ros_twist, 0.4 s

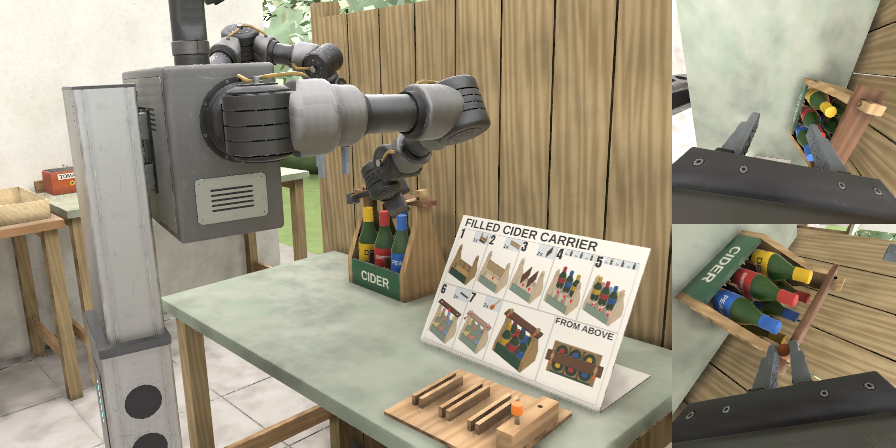R 583 176 270, 62 65 -45, -10 63 77, 16. L 499 351 340, 0 0 -100, 99 15 0, 66. Camera -253 -1112 592, 44 86 -23, 88 -47 -5

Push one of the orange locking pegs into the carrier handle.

right_twist: {linear: {x: 0.026, y: 0.004, z: 0.000}, angular: {x: 0.00, y: 0.00, z: 0.00}}
right_gripper: {position: 0.000}
left_twist: {linear: {x: 0.000, y: 0.000, z: 0.000}, angular: {x: 0.00, y: 0.00, z: 0.00}}
left_gripper: {position: 0.066}
